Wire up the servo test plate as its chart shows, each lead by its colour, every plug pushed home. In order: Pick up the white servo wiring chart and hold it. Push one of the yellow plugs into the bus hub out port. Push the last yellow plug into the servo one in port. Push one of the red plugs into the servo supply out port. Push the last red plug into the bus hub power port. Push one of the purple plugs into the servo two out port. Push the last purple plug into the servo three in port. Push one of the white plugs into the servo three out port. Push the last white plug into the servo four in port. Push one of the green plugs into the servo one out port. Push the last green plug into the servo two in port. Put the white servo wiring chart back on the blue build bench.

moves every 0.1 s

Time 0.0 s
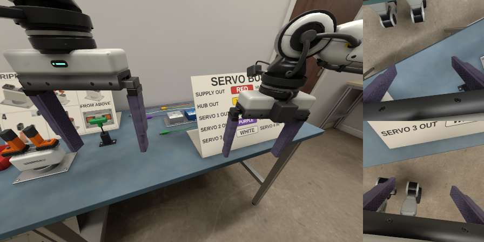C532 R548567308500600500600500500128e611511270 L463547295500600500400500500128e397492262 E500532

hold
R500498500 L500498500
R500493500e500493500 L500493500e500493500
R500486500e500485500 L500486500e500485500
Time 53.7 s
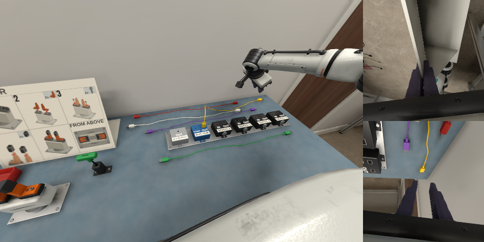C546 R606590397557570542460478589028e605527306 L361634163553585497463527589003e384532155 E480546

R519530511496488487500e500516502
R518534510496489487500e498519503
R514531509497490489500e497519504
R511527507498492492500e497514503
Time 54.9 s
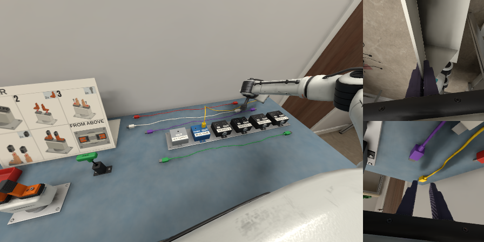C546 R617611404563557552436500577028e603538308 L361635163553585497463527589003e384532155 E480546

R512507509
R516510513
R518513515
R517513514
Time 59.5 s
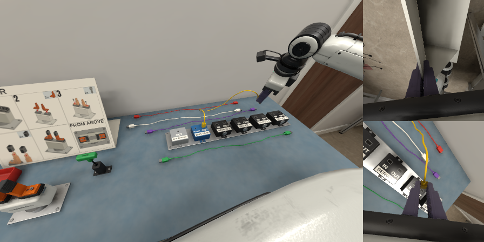C546 R588583362513592538562462569015e627535280 L361634163553585497463527589003e384532155 E480546

R483507492505512513500
R484509493504512513500
R483512493504512514500
R484512494505512514500
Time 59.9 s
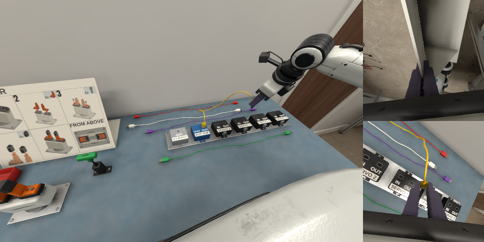C546 R580587358502590543580473553015e630537275 L361634163553585497463527589003e384532155 E480546

R485511495505512514500
R485510495504511514500
R487510495504511514500
R488510496504511513500
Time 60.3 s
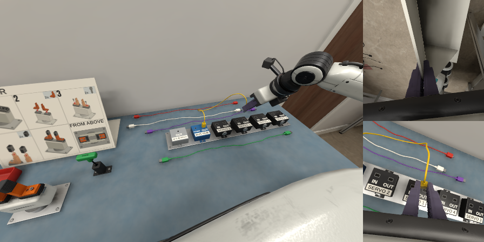C546 R574592356492586550593488536015e632539269 L361634163553585497463527589003e384532155 E480546

R490513497504509511500
R493516498503507508500
R496518499502505505500e501505496 Le500500499
R497516499501503503500
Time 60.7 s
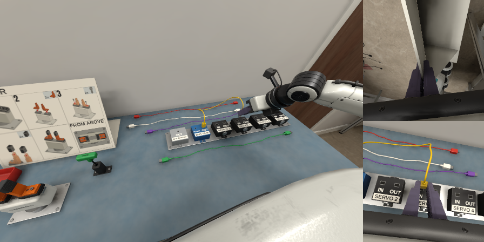C546 R570599355487583555597499524015e633541266 L361634163553585497463527589003e384532155 E480546

R499512500
R500510500
R500505500
hold
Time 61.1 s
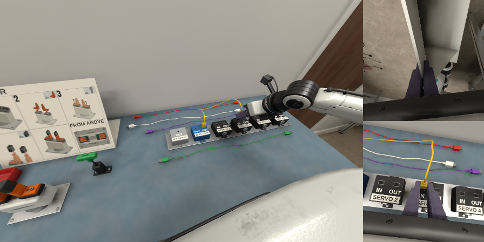C546 R570603355487582555597500523015e633541266 L361634163553585497463527589003e384532155 E480546

hold
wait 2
R500501500
R500503500
R500505500
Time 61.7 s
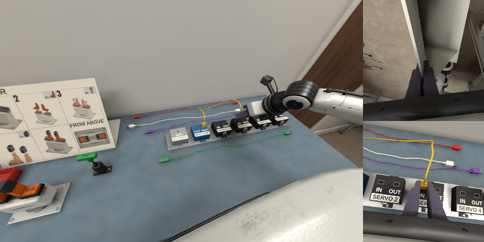C546 R570603355487582555597500523015e633541266 L361634163553585497463527589003e384532155 E480546

R500505500
R500505500
R500505500
R501506500
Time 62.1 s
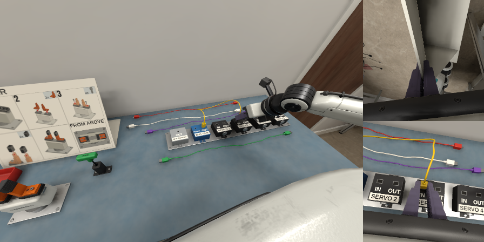C546 R570605355487582556597500523015e633541266 L361635163553585497463527589003e384532155 E480546

R501508500
R500509500
R500508500
R500510500
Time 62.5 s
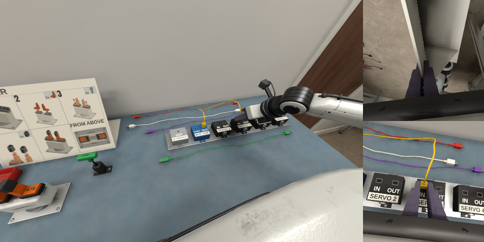C546 R570606355487582556597500523015e633541266 L361635163553585497463527589003e384532155 E480546

R501512500
R501513500
R500511500
hold
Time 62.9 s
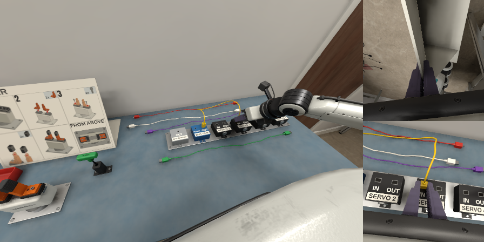C546 R570608356487581557597500523015e633541266 L361635163553585497463527589003e384532156 E480546

hold
R500505500499500500500
R500501500499500500513
R500500500
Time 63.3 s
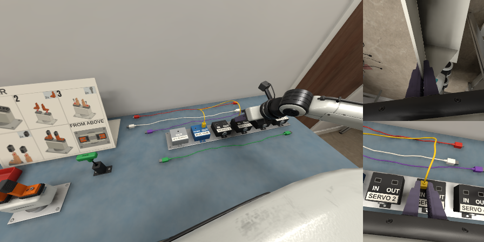C546 R570607355487581557597499523015e633541265 L361634163553585497463527589003e384532155 E480546

hold
hold
R500499500
R501497498
